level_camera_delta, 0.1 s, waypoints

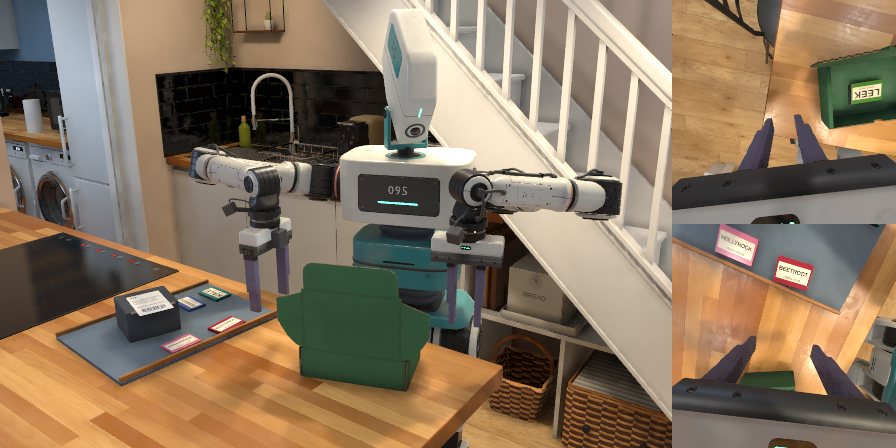R -158 567 1280, 1 100 0, 50 0 87, 94. L 235 547 1116, 0 100 0, -95 0 32, 36. Base. Camera 1608, -1 30 95, 100 2 0

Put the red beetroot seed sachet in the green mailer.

R423500542501509501505 L500500500500500499500 B500500500
